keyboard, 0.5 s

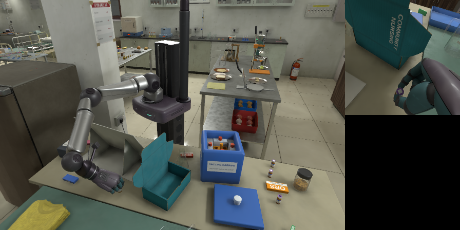R -250 714 678, 13 91 39, 95 0 -33, 4, tips 15 33 124, 16 59 125, 6 44 68, -10 40 61, -21 39 55. Base. Camera 793, -1 47 88, 100 1 0

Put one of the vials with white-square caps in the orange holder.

> r109 x4 middle 0 0 -4 ring 0 1 -2 little -1 1 -3
